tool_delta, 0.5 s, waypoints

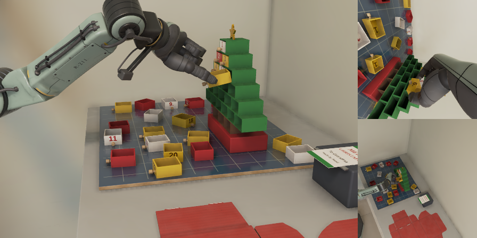R 65 174 860, 83 55 9, -11 0 99, 24, tips 20 26 148, 20 84 150, 8 54 75, -13 51 67. Base. Camera 363, 0 31 95, 100 1 0

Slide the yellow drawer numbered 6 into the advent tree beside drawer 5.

R476496517490521492485t500510498i501491498m500500501r500500500 B500500500
